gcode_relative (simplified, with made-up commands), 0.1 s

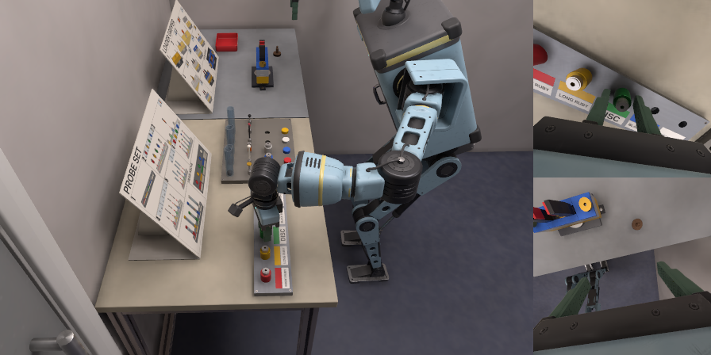R 380 -441 218, 0 0 -100, 0 -100 0, 110. L 511 524 21, 0 0 -100, 27 -96 0, 39. Base. Camera 516 1237 935, -1 -71 -70, -100 2 0

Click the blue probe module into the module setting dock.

T2 G91 G1 X0.1 Y-0.5 Z9.3
